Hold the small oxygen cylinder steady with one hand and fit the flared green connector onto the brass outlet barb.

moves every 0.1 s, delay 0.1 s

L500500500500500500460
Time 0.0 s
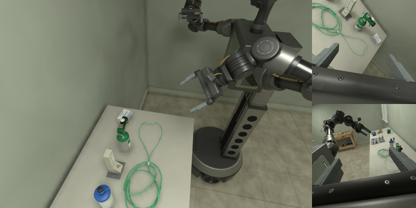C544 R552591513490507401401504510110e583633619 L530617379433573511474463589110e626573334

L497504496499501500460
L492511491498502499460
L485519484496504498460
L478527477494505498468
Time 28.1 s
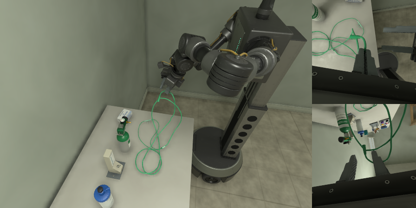C544 R513656436461527412591500459035e580668533 L515648422474595517555500583003e551572353

Re483487526
Re479483531
Re478480530
R500499501e478478527
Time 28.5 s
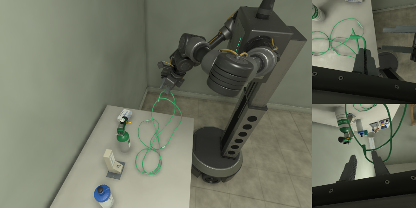C544 R513656436461527412591500459035e573662545 L515648422474595517555500583003e551572353

Re478475525
Re479473522
Re480470520
R500500500500499501495e481470516
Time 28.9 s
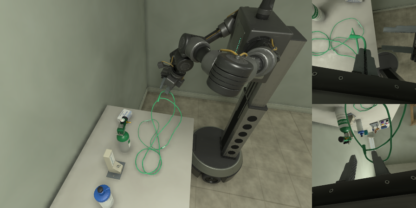C544 R513655436461527412591500459035e564651554 L515648422474595517555500583003e551572353

R497501498499497503500e488480509
R495502495497493506500
R493503492495490509500
R492503490493488511500
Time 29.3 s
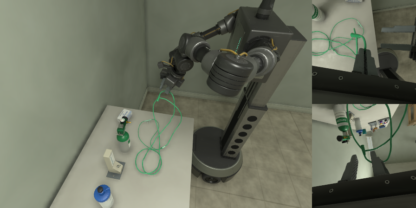C544 R511656435465523409594505465030e561646555 L515648422474595517555500583003e551572353

R492504489492486513500
R491504489493486513500
R491504490493487513500
R492503489493487512500
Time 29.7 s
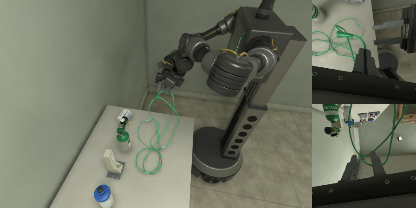C544 R507657431481508402597519483030e559644548 L515648422474595517555500583003e551572353

R493504486493488511500
R493502483494490509500
R497501482497493506500
R498499483499497503500
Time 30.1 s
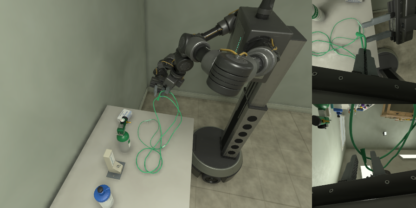C544 R504659425496497400595532496030e558640532 L515648422474595517555500583003e551572353

R499499485
R500500487 L501499501
R501499491500500500500
hold
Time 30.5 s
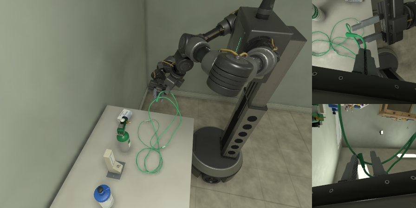C544 R504659418498497400594534497030e559638525 L515647422474595517555500583003e551572353

hold
R499500501500500500470
hold
hold
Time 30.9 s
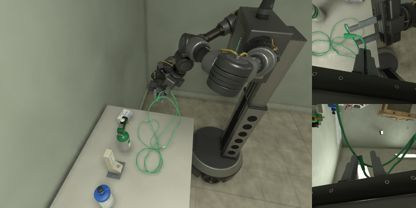C544 R504659418498497400594534497030e559637524 L515647422474595517555500583003e551572353

R501500500
hold
hold
hold
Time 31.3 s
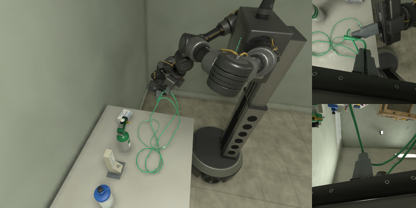C544 R504659418498497400594534497000e559637524 L515647422474595517555500583003e551572353

hold
hold
hold
hold
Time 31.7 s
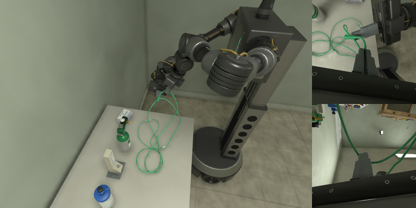C544 R504659418498497400594534497000e559637524 L515647422474595517555500583003e551572353

hold
hold
hold
hold
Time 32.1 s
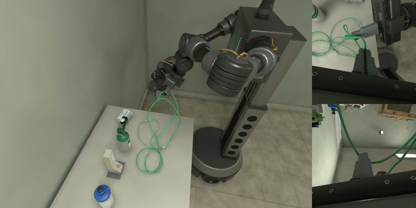C544 R504659418498497400594534497000e559637524 L515647422474595517555500583003e551572353

hold
hold
R500500510
R500500520500501499522
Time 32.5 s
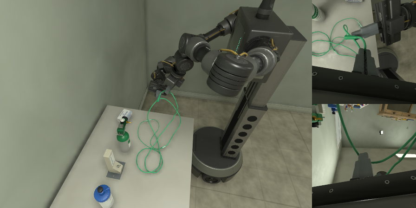C544 R504659418498497400594534497000e558638526 L515647422474595517555500583003e551572353

R501498525500504495500
R504494522500507491500e501513543
R506491514501510488500e504514538
R507489507501511486500
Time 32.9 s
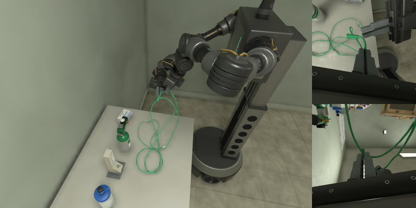C544 R505657427491498400596525491019e559643542 L515648422474595517555500583003e551572353

R506489503501512485500
R505490502501512486500
R504492502501510488500
R503494503500507492500
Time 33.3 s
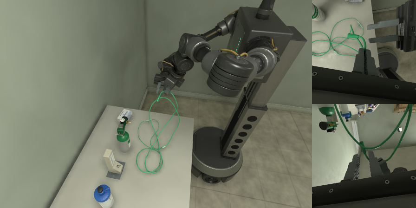C544 R507653428474504403596506474022e562648548 L515647421474595517555500583003e551572353

R502497502500503496500
hold
R500499500500500500500
hold
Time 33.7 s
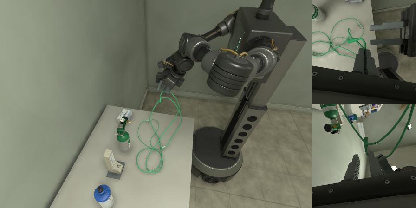C544 R508652429470505405595501470022e562649549 L515647422474595517555500583003e551572353

hold
R501500500
hold
hold
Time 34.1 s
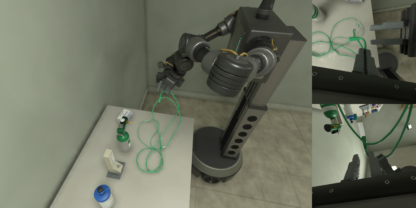C544 R508652429470505405595501470022e562649549 L515647422474595517555500583003e551572353

hold
R500500500
hold
hold
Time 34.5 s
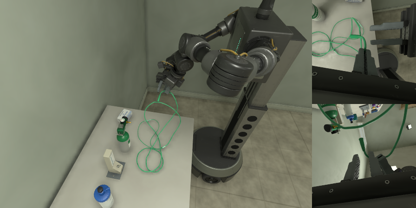C544 R508652429470505405595501470022e562649549 L515647422474595517555500583003e551572353

hold
hold
hold
hold
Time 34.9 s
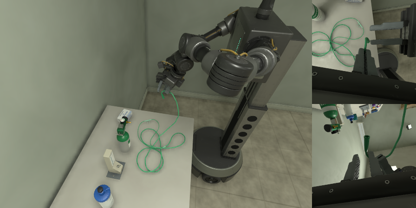C544 R508652429470505405595501470022e562649549 L515647422474595517555500583003e551572353

hold
hold
hold
hold
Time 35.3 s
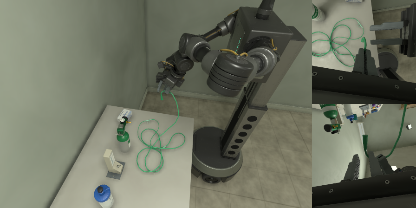C544 R508652429470505405595501470022e562649549 L515647422474595517555500583003e551572353

hold
hold
hold
hold
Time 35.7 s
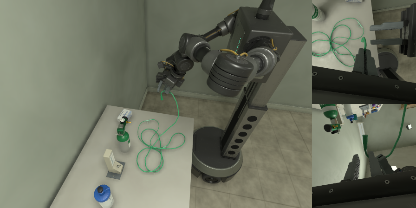C544 R508652429470505405595501470022e562649549 L515647422474595517555500583003e551572353

hold
hold
hold
hold
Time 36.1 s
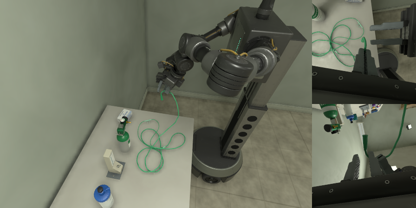C544 R508652429470505405595501470022e562649549 L515647422474595517555500583003e551572353

hold
hold
hold
hold
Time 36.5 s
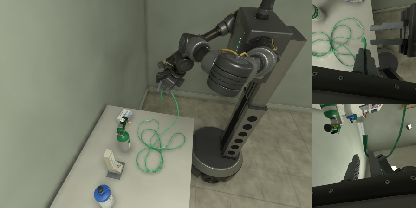C544 R508652429470505405595501470022e562649549 L515647422474595517555500583003e551572353

hold
hold
hold
hold
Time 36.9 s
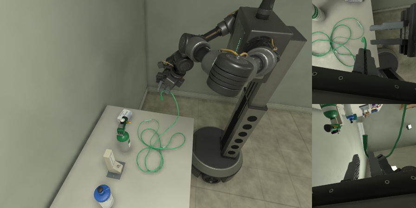C544 R508652429470505405595501470022e562649549 L515647422474595517555500583003e551572353

R501502499502500496508
R501504498505500493500
R501506496508500490500
R501508496510500488500
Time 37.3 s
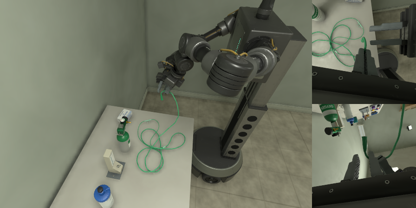C544 R508653428471511405595496470030e561647548 L515647422474595517555500583003e551572353

R502510496510500487500
R502509496510501487500
R501508494508500489500
R500506492506500493500
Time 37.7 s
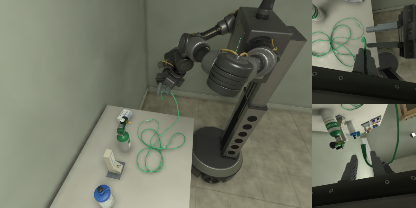C544 R509657426474529408593483468030e557641544 L515647422474595517555500583003e551572353

R499506491
R499504491501500499500
R498502495
R500500498
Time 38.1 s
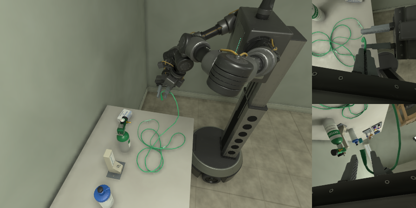C544 R508659423475534409592480467030e557639540 L515648422474595517555500583003e551572353

R500500500
R500500500500500500470
R500500500
hold
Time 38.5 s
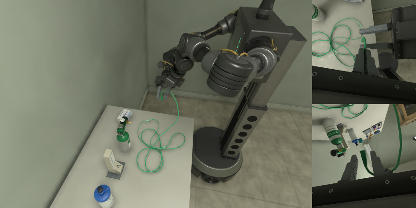C544 R508659422476534409592480468030e557639540 L515647422474595517555500583003e551572353

hold
hold
hold
hold
hold
